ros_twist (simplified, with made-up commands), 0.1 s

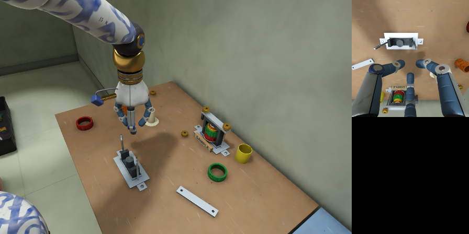R 462 266 990, -1 -1 -100, 30 95 -1, 29, tips 0 -22 146, 19 11 146, -19 11 147. Base. Camera 372 -226 1430, 31 71 -64, 93 -36 6

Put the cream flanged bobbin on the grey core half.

twist: {linear: {x: 0.000, y: 0.000, z: 0.000}, angular: {x: 0.00, y: 0.00, z: 0.00}}
gripper: {position: 0.029}
thumb: {thumb_x: 0.000, thumb_y: 0.000, thumb_z: 0.000}
index: {index_x: 0.000, index_y: 0.000, index_z: 0.000}
middle: {middle_x: 0.000, middle_y: 0.000, middle_z: 0.000}
cmd_vel: {linear: {x: 0.114, y: 0.009}, angular: {z: 0.20}}
